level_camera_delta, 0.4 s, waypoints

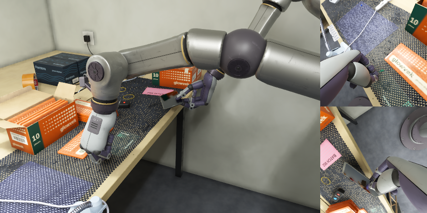R 71 413 878, -95 32 -5, 32 95 2, 0, tips 17 44 137, 23 57 138, 5 56 136, -11 28 71. L -153 437 596, 17 86 48, 46 -50 73, 0, tips 16 -46 136, 23 -57 137, 5 -56 137, -11 -28 71. Camera 469, 0 45 89, 100 0 0

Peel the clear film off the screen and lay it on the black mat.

R500500500t509538480i498477489m500487492r500500500 L498501500t500503500i500497500m500497500r500500500
